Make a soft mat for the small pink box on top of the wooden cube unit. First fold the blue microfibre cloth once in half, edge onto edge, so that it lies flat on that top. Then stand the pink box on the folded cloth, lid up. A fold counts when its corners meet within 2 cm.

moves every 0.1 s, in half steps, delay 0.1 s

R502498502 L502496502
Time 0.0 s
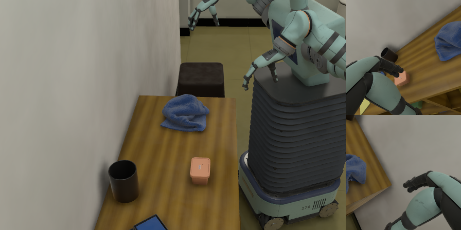C537 R525645576500600500404500473080t513490603i518589604m503590605e543602657 L562655490500600500597500526081t513510603i518411604m503410605e642645463

R502510496500498500500t500506501i500494501m500494500
R503530486498494502500t500511501i500489501m500488500
R502554476498492504500t500511501i500488501m500488500
R501574468496490504500t500512500i500489500m500488500
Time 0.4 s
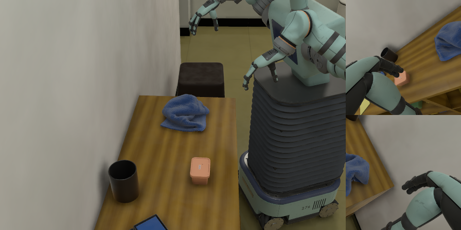C537 R525650573499600499404499471071t513497605i518581606m503582605e541603656 L562655490500600500597500526081t513510603i518411604m503410605e642645464

R502586462496488504500t500511500i500489500m500488500
R502588462496486504500t500512500i500489500m500488500
R502586462495486506500t500513500i500489500m500488500
R502584462495488506500t500508500i500496500m500498500
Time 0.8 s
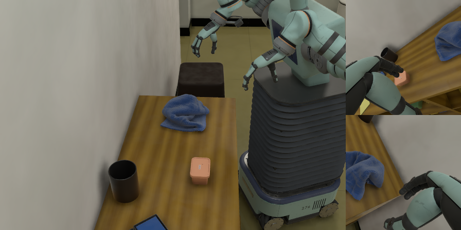C537 R525669564497600497408496462045t513510605i518568606m503568605e535612648 L562655490500600500597500526081t513510603i518411604m503410605e642645464

R502586462495488506500t502527493i499483496m500491498
R502586462494486503500t500501500i500497500m500497500
R501574466494488503500t501507498i500493499m500495499
R502558476496492504500t499490502i501505501m500500501
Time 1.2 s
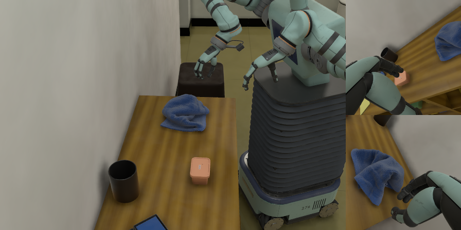C537 R526689555494600493412492453020t513525603i517557604m503560605e529623639 L562655490500600500597500526081t513510603i518411604m503410605e642645464

R501536486498494502500
R502512496
hold
hold
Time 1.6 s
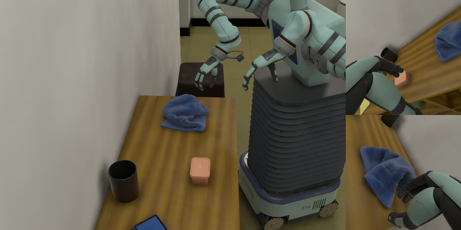C537 R526696552493599492414490450029t512518604i518560605m503561605e528629634 L562655490500600500597500526081t513510603i518411604m503410605e642645464

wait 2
R500496502
R500494504
R502494504
hold
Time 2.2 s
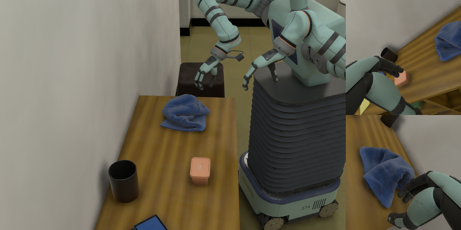C537 R525695552493599492414490450030t512518604i518560605m503561605e528628635 L562655490500600500597500526081t513510603i518411604m503410605e642645464

R502496502
hold
R498500500t500502501i500498501m500498500
R489514489500496502500t501506499i500497500m500498499
R480530478500492504500t502518496i499490498m500494498
R476544476498490502500t500501500i500499500m500499500
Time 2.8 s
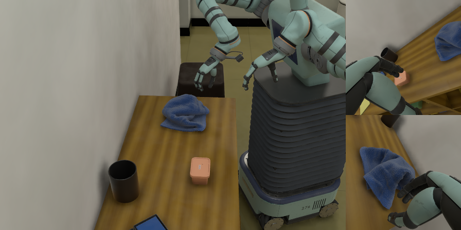C537 R524697551493599492415489449027t513519605i518559606m503559605e527630634 L562655490500600500597500526081t513510603i518411604m503410605e642645464

R480552480498492502500
R489544489m500502501
R498530500
R502514502t500498500i500501500
